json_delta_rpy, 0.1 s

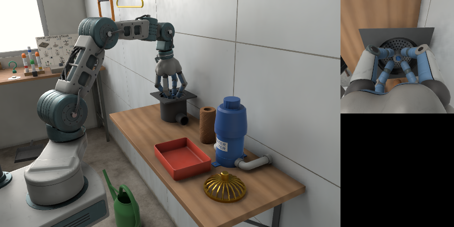R 634 178 112, 10 -3 -99, 50 -86 8, 33, tips 0 -24 157, 27 0 157, 0 28 157, -24 0 157. Base. Camera -103 -670 484, 60 70 -38, 75 -66 -4

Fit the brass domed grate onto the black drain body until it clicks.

{"arm": {"position": {"x": -2.2, "y": -1.9, "z": 8.9}, "grip": 0.21, "ring": {"ring_x": -0.9, "ring_y": 0.0, "ring_z": 1.0}}}
